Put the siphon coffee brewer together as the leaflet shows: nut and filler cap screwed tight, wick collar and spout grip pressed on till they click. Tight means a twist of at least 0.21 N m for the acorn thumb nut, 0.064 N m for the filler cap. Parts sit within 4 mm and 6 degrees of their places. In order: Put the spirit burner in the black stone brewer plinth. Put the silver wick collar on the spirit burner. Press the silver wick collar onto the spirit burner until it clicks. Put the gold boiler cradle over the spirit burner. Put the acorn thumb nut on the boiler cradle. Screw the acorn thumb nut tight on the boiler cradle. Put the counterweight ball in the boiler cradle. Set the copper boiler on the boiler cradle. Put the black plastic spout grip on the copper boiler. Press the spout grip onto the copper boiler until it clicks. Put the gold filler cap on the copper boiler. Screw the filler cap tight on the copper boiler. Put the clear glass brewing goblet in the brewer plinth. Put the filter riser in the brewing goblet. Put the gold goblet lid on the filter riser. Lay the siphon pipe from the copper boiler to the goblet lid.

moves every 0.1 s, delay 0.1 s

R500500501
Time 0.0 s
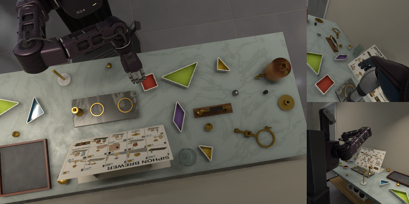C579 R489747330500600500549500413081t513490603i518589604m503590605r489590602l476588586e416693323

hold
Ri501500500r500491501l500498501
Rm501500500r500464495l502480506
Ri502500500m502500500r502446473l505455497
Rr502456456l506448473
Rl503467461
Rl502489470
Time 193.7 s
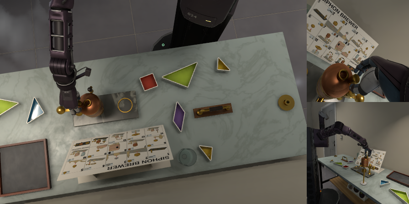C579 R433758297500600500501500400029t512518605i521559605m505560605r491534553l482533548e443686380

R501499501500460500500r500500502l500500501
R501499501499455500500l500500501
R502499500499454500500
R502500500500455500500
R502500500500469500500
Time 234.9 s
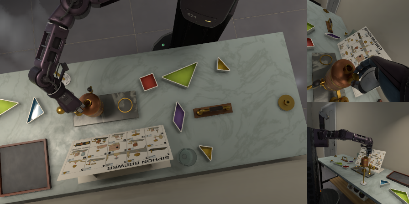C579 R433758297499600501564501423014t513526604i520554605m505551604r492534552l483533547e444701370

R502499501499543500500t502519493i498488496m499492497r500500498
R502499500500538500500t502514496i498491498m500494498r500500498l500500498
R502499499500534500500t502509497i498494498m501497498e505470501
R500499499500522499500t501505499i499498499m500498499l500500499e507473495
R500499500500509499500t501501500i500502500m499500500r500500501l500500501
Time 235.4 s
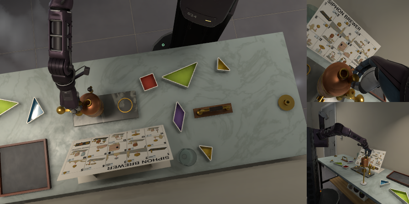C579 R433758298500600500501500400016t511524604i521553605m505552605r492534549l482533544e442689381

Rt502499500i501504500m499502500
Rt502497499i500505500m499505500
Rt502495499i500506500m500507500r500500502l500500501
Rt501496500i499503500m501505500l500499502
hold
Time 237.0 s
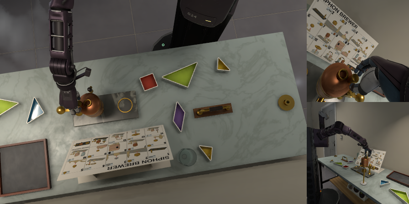C579 R433758298501600501497501400027t513519604i520559605m505559605r492533555l482533550e443686380

R503499502500466501500
R500499502500457500500
R501499500500450500500
R503500499499460500500
R503502499499480500500
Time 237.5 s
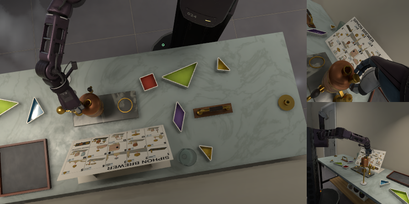C579 R433758298499600500555501416027t513519604i520559605m505559605r492533555l482532550e442699376

R502502500
hold
R501499501500500500500
Rt500501500i500499500
Rt500505500i500495500m500496500
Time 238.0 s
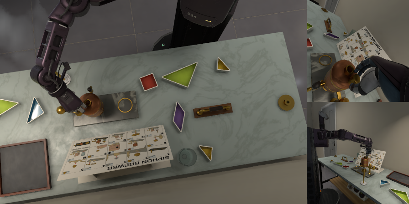C579 R434758298500600499569500427027t513519604i520559605m505559605r492533555l482532550e443701372

hold
Rt500504500i500495500m500496500
Rt500501500i500498500
Rt501513496i499494498m500496498r500500499l500500499
Rt503529488i498487495m500489495r500500498l501500498
Rt503530487i498487495m499488494r500500497
Rt504530486i498487495m499487494l501501498
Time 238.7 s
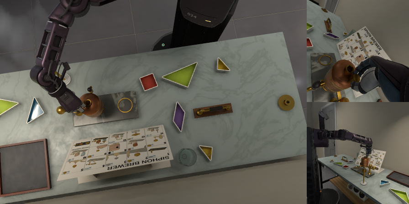C579 R434758298500600499569500427016t513525604i520553605m505554604r492533554l482532549e443701372

R502499500500507500500t504531485i498485494m499486493r500500498l501500498
R502499500500517500500m500486494r500500498
R502500501500525500500t505530486r500500498l500500498
R502500501500527500500t505529487i497487495m500487495r500500498l500500498
R502500500500528500500
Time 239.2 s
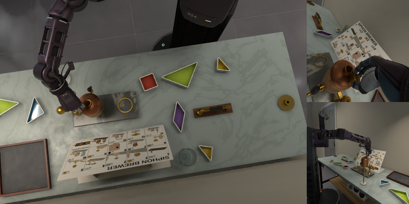C579 R434758298500600499552500415014t510526604i521551604m504553604r492533551l483533546e442699377

R501500499500528501500t508529486m500487494r500500498l500500498
R501500500500527500500t508522491i498493497m501491496r500501498e500485508
R502500499500526499500t509521492l500501499e504478500
R500499499500520499500t509519493i498494498m500492497l500501499e507474493
R499499499t509522491i498492497m500490496r500501499
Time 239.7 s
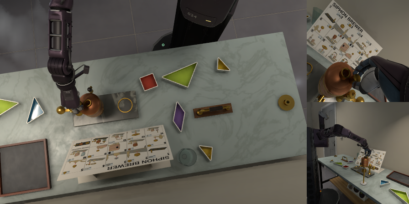C579 R434758298500600499506499400014t509526604i521551604m505554604r492534548l482533544e442690382

Rt510526488i497489496m499487495l500501499
Rt510530486i497487495m499485494
R500500500500501500500t511533483i497485493m499484492r499501499
Rt511533482i497484493m500483492l500501500
Rt511533483m500484493
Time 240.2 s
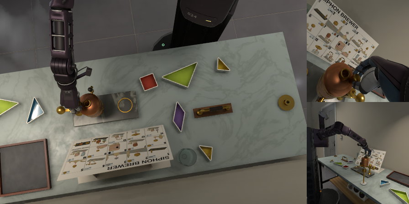C579 R433758298500600499498499400014t509526603i520551604m504554604r492535547l482535543e443687380

Rt506518494i498492498m500492497
Rt499500500i499500500m499500500r501500500l500499500
Rt500498500i500502500m501502500
Rt500496500i500504500m500504500
Ri500504500m500504500
Ri500502500m500501500
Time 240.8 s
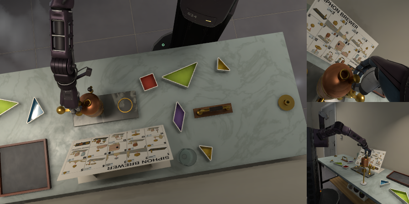C579 R433758298500600499497499400020t509522604i520554604m504555604r492536547l481534543e443686380

Ri500501500
Rt501500499
hold
hold
hold
Rt500501500
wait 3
R502499501500497501500
R503500502501483501500
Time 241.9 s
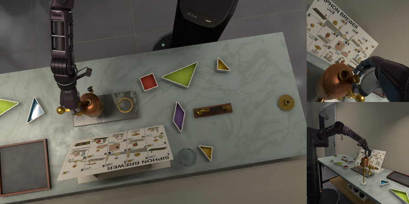C579 R433758297500600499498499400023t509521603i520556605m504556604r492536547l481534543e443686380

R502500502501468501500
R500500501500457500500
R500499500499449499500t501499501i500501501m500501501r500499503l500500502
R503499500499457499500t502498501i500502501m501502501l501499502
R504499500499477500500r499499506l501499505
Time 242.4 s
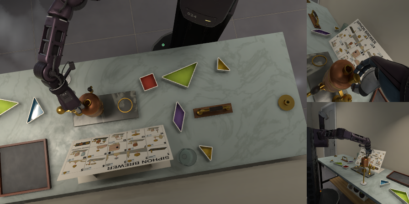C579 R433758298500600499560500420024t510521603i521557605m504557605r492535548l481534544e442699376

Rt502499501i499502500l500500503
Rl500500503
R501499501t501505500i500495500m501496500r500500503l500499503
Ri500495500
Rt501505500i500495500m500496500
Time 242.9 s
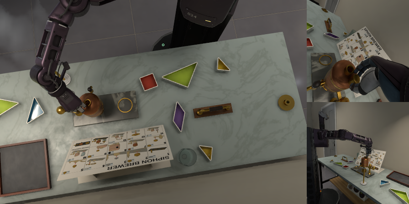C579 R434758298500600499569499427023t512521604i520556606m505556605r491534554l482533549e443701372

Rt501505499i500498499m500499499
Rt502520494i499492497m499493497r500500498l501501499
Rt504534484i498484493m499486493l501500498
Rt505536481i498482493m499484492r500500497
Rt504531485i498485494m500486493l501500498
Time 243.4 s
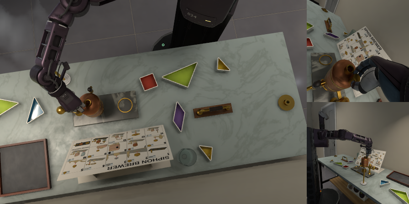C579 R433758298500600499569500427015t512526604i520552604m505553604r492534554l482533549e443701372

R502499500500506500500i497484494m500485493r500500498l501500498
R502499500500516500500t504532484i496483493m500484492r500500498
R502499501500524500500t505534482m499483492r500500498l500500498
R502500501500527500500t505531485i496485494m498485493r500500498l500500498
R501500501500527500500t506526489i496489496m497488495r500500498
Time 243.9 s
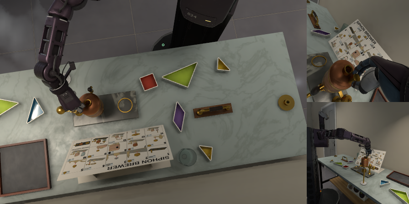C579 R434758298500600500548500413014t509526604i522550604m507554604r492534551l483533546e442699377

R501499500500527500500t508518494i497494498m498491497r500501498l500501498
R501499499500528500500t511516495i498495498m500492497r500501498
R501500498500527500500t513516495
R500500499500521500500m500489495r500501499l500501499e507474494
R499500500500511499500t513518494i498494498
